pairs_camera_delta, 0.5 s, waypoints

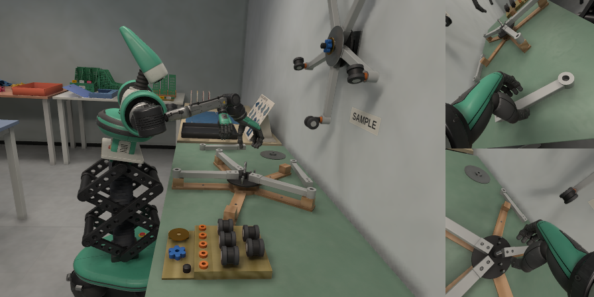R 106 -16 1301, -5 95 31, 90 -9 42, 44, tips 15 17 124, 21 76 126, 4 76 125, -13 77 122, -27 79 109. L -6 -75 1869, -7 95 31, -27 -32 91, 44, tips 15 -17 125, 21 -77 126, 4 -76 125, -13 -77 122, -28 -79 109. Base. Camera 590, 6 -95 -31

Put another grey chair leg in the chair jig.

R: position x=+0 y=+0 z=+0 grip=+1 thumb thumb_x=+0 thumb_y=+0 thumb_z=+0 index index_x=+0 index_y=+0 index_z=+0 middle middle_x=+0 middle_y=+0 middle_z=+0 ring ring_x=+0 ring_y=+0 ring_z=+0 little little_x=+0 little_y=+0 little_z=+0 | L: position x=+7 y=+22 z=-3 rotation rx=-0.4 ry=+3.8 rz=+0.8 grip=+1 thumb thumb_x=+0 thumb_y=+0 thumb_z=+0 middle middle_x=+0 middle_y=+0 middle_z=+0 little little_x=+0 little_y=+0 little_z=+0 | base forward=+0 left=+0 turn_left=+0.0
